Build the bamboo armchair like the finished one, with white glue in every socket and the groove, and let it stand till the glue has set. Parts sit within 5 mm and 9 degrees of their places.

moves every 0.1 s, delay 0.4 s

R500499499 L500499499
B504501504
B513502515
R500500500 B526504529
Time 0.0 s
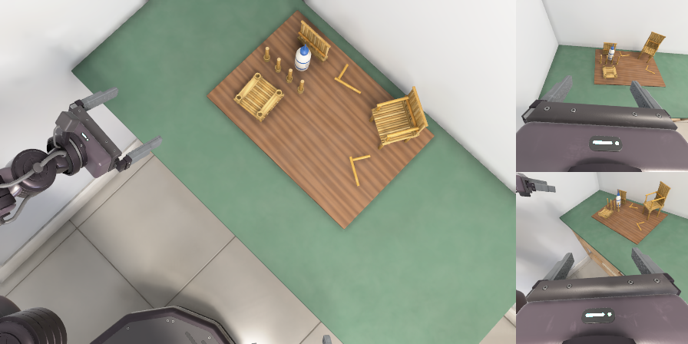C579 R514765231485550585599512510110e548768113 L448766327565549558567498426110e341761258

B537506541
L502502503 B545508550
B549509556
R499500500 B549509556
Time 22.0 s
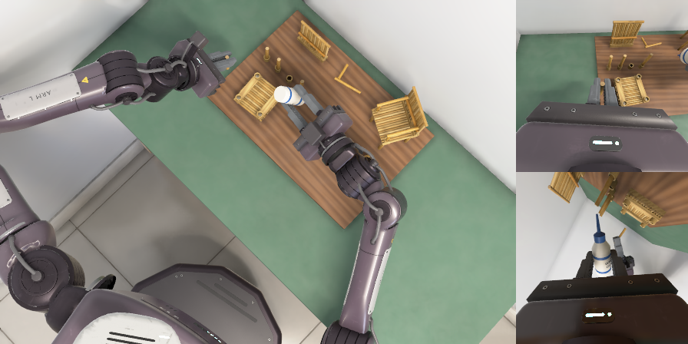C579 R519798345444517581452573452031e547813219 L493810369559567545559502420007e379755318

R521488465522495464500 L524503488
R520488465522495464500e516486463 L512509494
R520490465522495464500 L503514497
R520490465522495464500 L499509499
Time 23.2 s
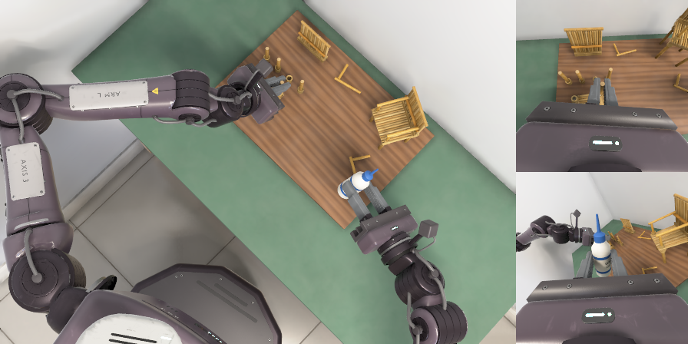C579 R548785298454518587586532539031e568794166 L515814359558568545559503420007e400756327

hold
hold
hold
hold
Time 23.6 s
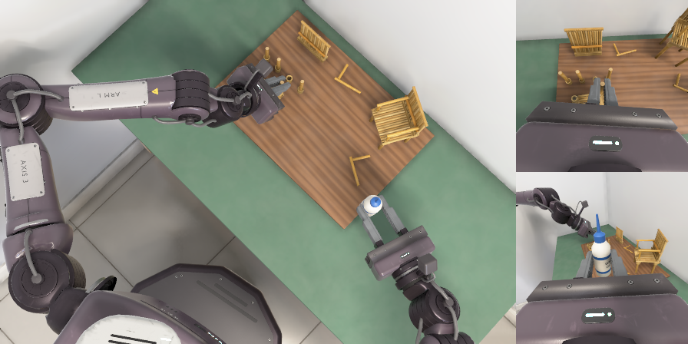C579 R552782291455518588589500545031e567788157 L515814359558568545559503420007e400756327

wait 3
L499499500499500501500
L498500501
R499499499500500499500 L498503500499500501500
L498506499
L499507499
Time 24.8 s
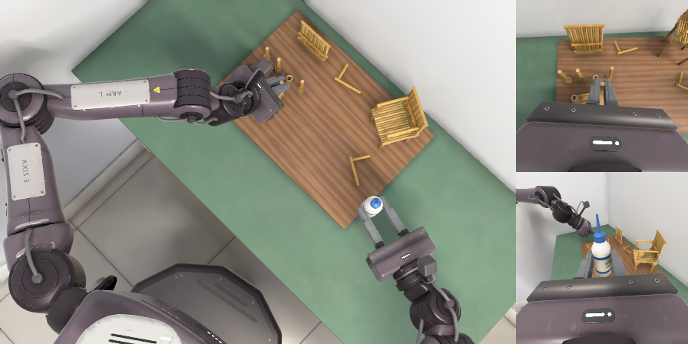C579 R552782291456518588589500545031e568788157 L515816359556570544559503420007e400756327

hold
L499501500500500500515
hold
hold
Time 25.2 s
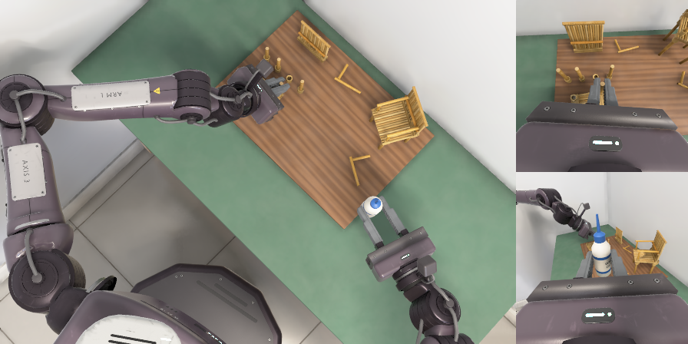C579 R552783291456518588589500545031e567788157 L515817359557570544559503420007e400756327

hold
L499499499
hold
hold
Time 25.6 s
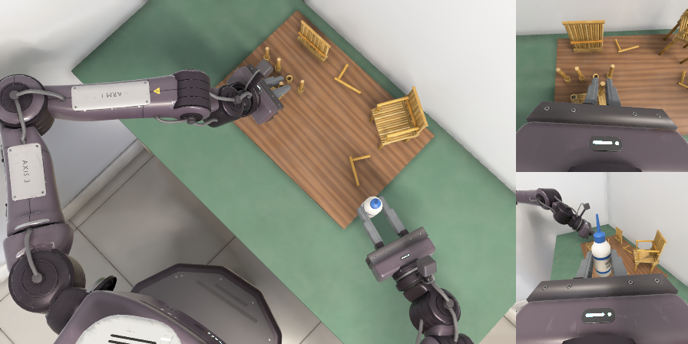C579 R552783291456518588589500545031e567788157 L515817360557570544559503420022e400757327

hold
L492491494
L485482489
L481477489500499499500
L479478493500497499500
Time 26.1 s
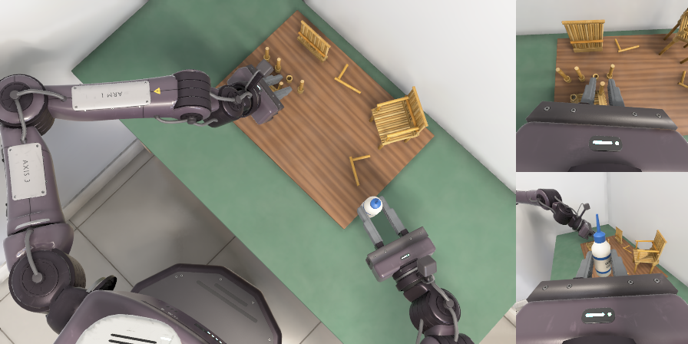C579 R552783291456518588589500545031e567788157 L515817359557570544559503420022e400757327

L481483501501492498500
L486487509501487497500
L492496514501486497500
L500504517502487497500
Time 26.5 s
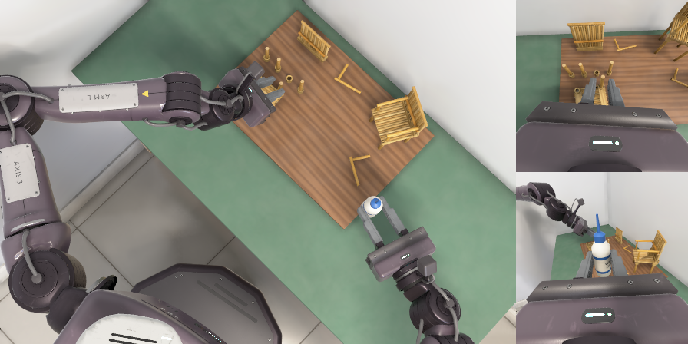C579 R552782291456518588589500545031e567788157 L507809355556569545561502421022e393754325

R499499499 L507514519501489498500
L512520520501493499500
L512520517501497499500
L510515513
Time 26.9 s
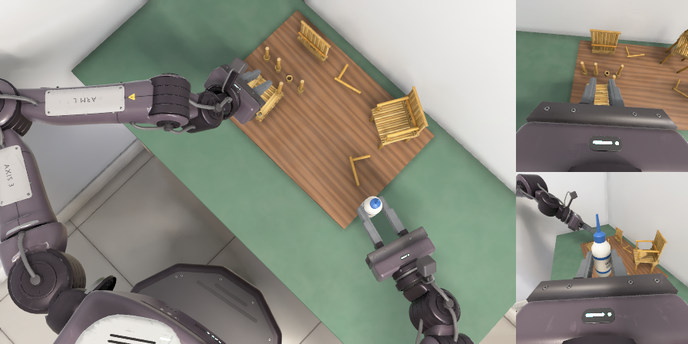C579 R552783291456518588589500545031e567788157 L504806360550566556574501433022e394754325

L505507507
hold
hold
hold
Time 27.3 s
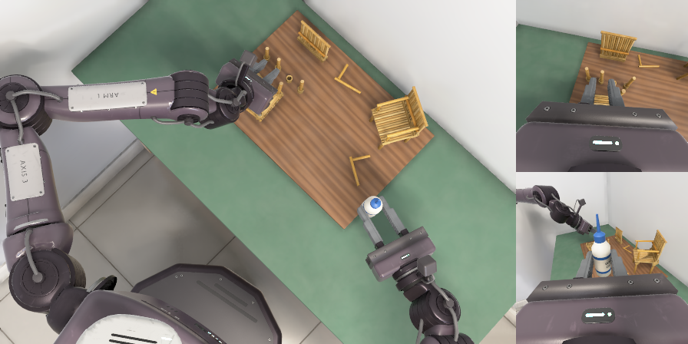C579 R552783291456518588589500545031e567788157 L509815369546564561580500440022e401758327

hold
L503506505
L508511511
L509513512
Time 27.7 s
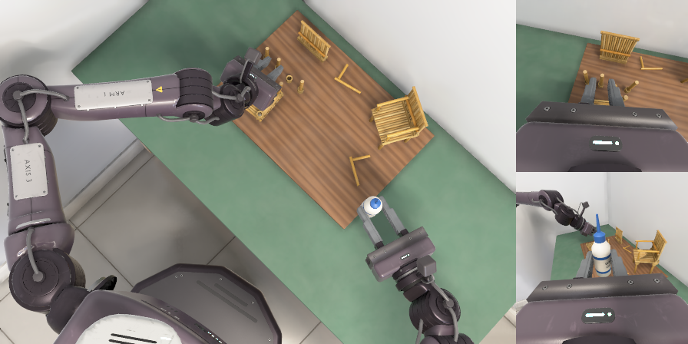C579 R552782291456518588589500545031e567788157 L510816370546564561579500439022e401758327

L507511510
L504506505
hold
hold
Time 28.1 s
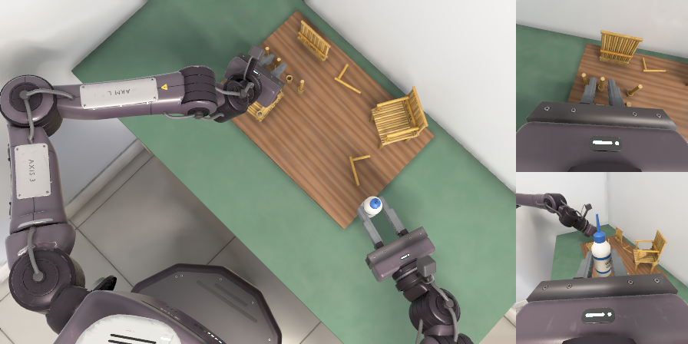C579 R552783291456518588589500545031e567788157 L513820374546564561580500439022e404759327

hold
L499499500500499500478
hold
hold
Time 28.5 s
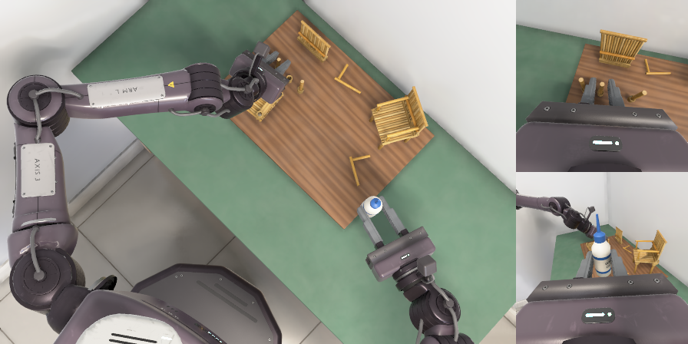C579 R552782291456518588589500545031e567788157 L514821375546564561579500439022e406760328

hold
hold
hold
L499498499
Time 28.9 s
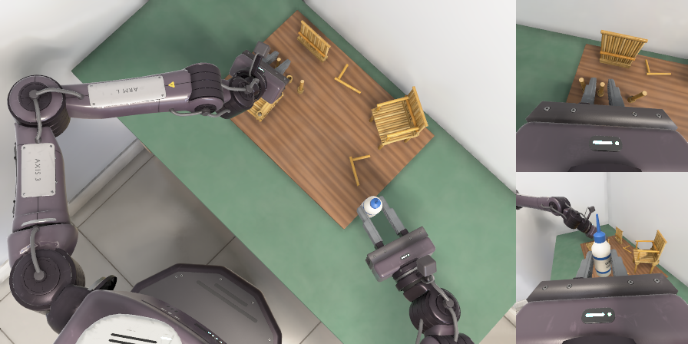C579 R552783291456518588589500545031e567788157 L514821375546564561580500440007e406760328

L498488499
L497476499
L493471496500500499500
L488473491500500498500
L481480486500500497500e479492496
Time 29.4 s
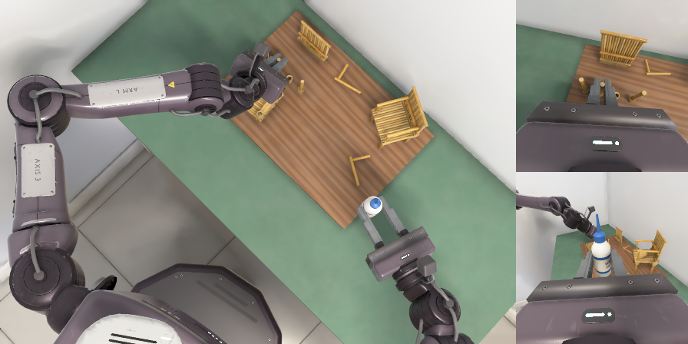C579 R552783291456518588589500545031e567788157 L514818375546564561580500440007e406760328

L473489481501500497500e470495493
L466496474501501498500e464498488
L463499470500501498500
L469502473500500498500
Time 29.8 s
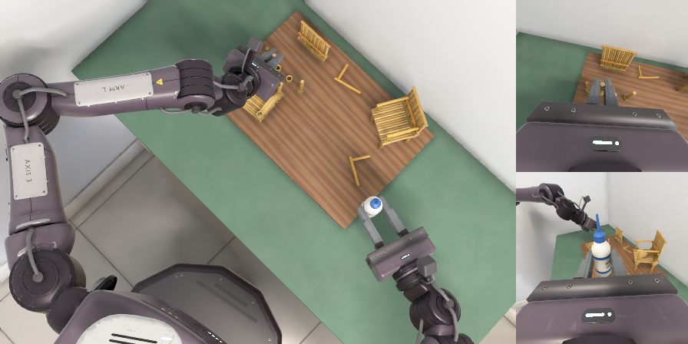C579 R552783291456518588589500545031e567788157 L509809372548563561580498440007e399756327

L479506479
L489513488
L496516496
L499511499
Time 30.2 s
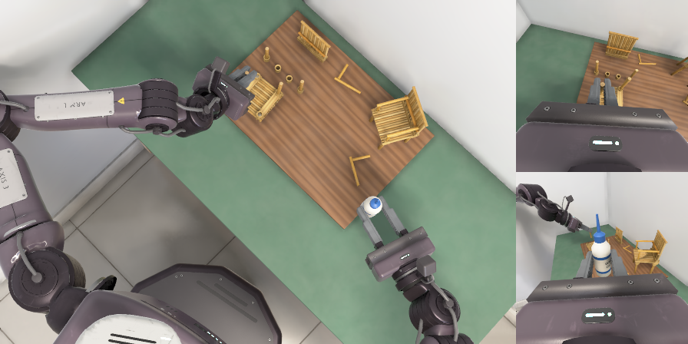C579 R551782291456518588589500545031e567788157 L493808359550561562579496439007e383755320

L499503499
hold
hold
hold
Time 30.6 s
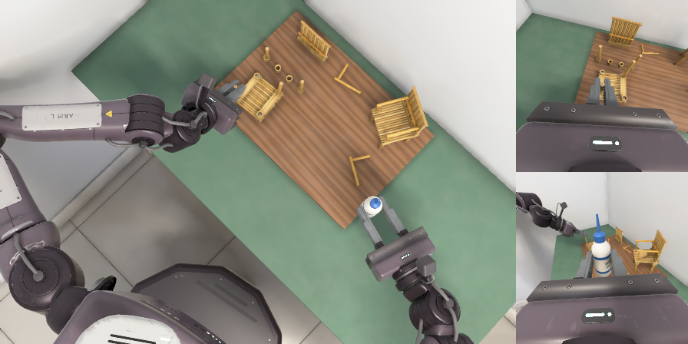C579 R552783291456518588589500545031e567788157 L492814357550561562580496440007e380757319

L500500499
L500503499
L499506499
L499507499
L499506499
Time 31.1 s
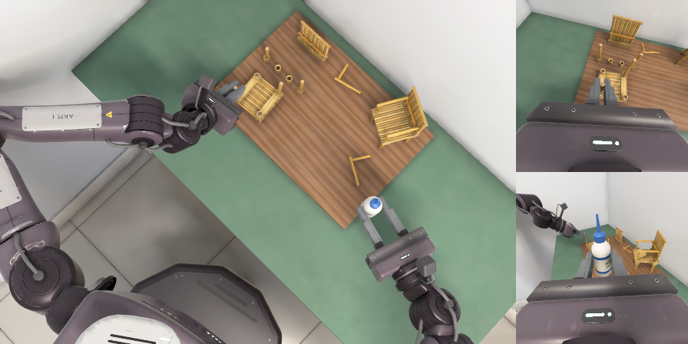C579 R552783291456518588589500545031e567788157 L492814357550561562580496439007e380757319

L500503499
hold
hold
L499500500499500500515
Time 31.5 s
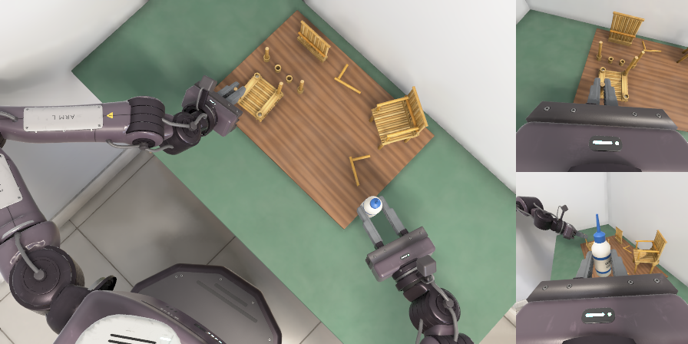C579 R552782291456518588589500545031e567788157 L492816357550561562580496439007e380758319

hold
hold
hold
hold
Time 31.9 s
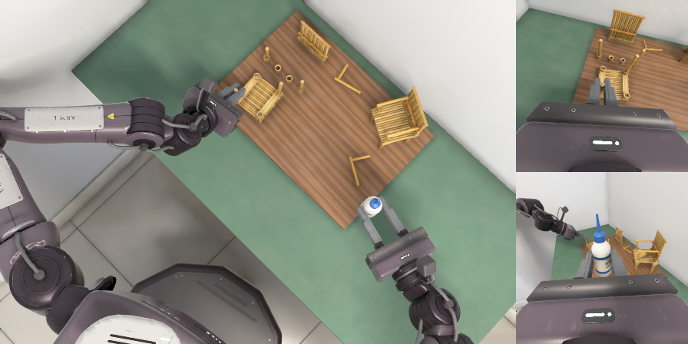C579 R552783291456518588589500545031e567788157 L492817357550561561580496439007e380758319

hold
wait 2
L493492491
L487484484
L487478485501502500500
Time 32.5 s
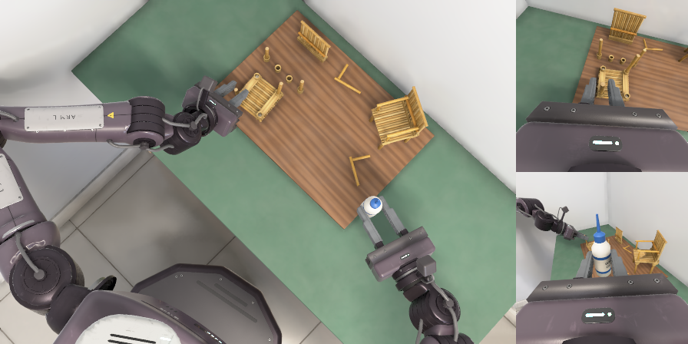C579 R552782291456518588589500545031e567788157 L492817357550561561580495440022e380758319

L490478490501504500500
L496482498500506501500
L501485508500508502500
L504492520500511502500
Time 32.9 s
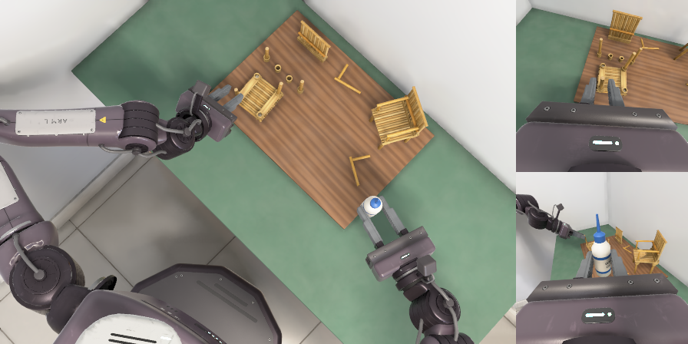C579 R552782291456518588589500545031e567788157 L488811352551561561579496438022e375756316

L507497531500513502500
L512504538500515502500
L517510540501515502500e519501513
L521515533501512501500e524500516
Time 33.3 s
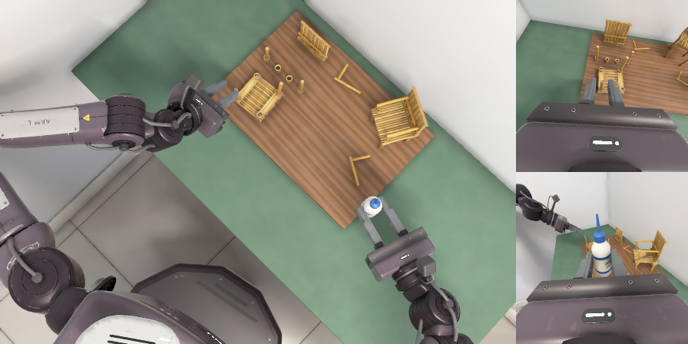C579 R552783291456518588589500545031e568788157 L488805357558563553569498427022e372754314

L524517523500508501500e528504516
L522517514500504501500
L517514509500502500500
L508508504
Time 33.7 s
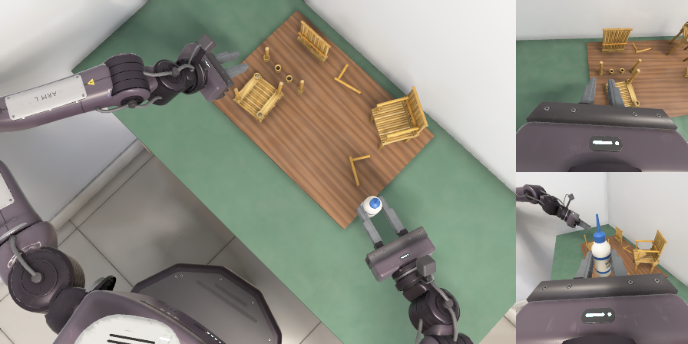C579 R552783291456518588589500545031e568788157 L495809372565564542554500416022e379755318

hold
hold
hold
L505506503
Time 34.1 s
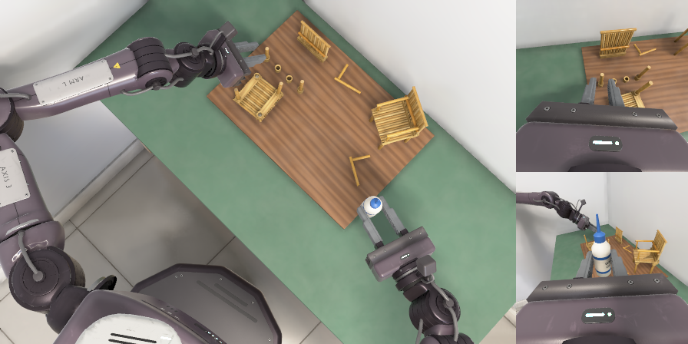C579 R552783291456518588589500545031e567788157 L503815377566565538550500413022e387757322

L512512507
L513514507
L511511506
L506506503
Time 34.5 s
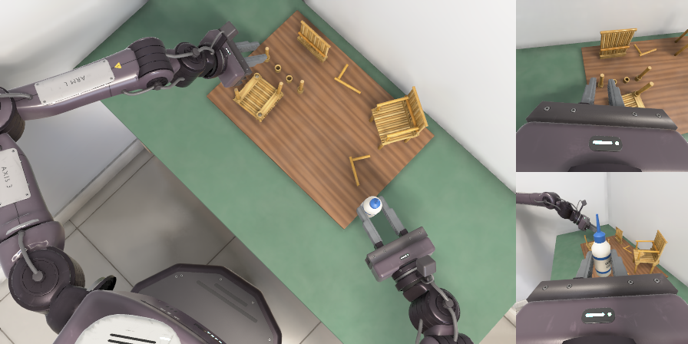C579 R551782291456518588589500545031e567788157 L503816378566564539550500414022e388757323

L501501500
hold
hold
L499499499500500500478
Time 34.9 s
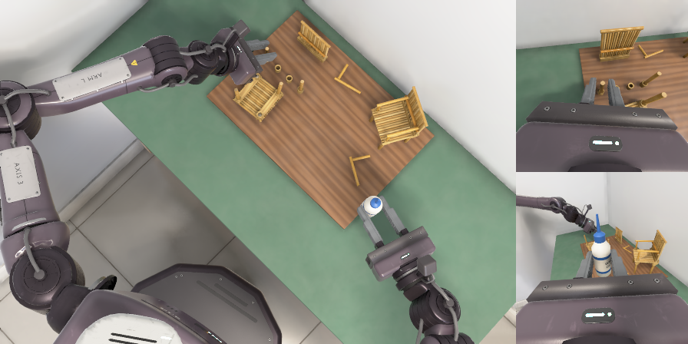C579 R552783291456518588589500545031e567788157 L508822381566565538550500414022e394760325

hold
hold
hold
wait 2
L500498500
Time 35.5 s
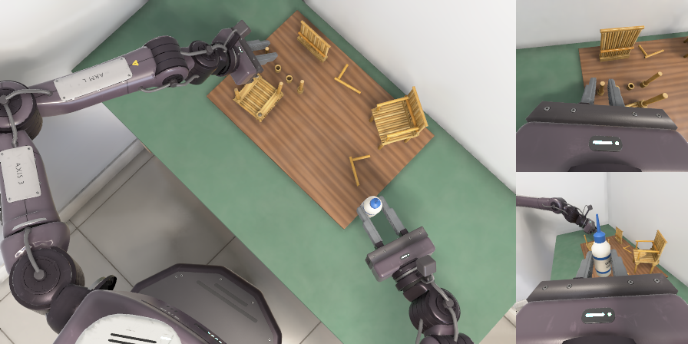C579 R552783291456518588589500545031e567788157 L508822380566565538550500414022e394760325

L499488500
L499479497
L496479489501499500500
L494482479503499500500
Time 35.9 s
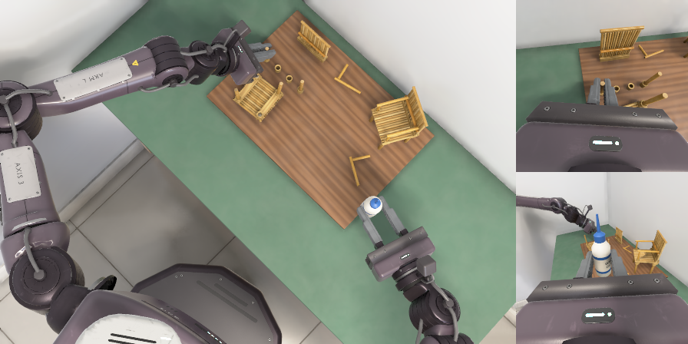C579 R552782291456518588589500545031e567788157 L508821381566565538550500414007e394760325

L494482464
L494480453502499500500
L494483449
L495490450502500500500e490494496
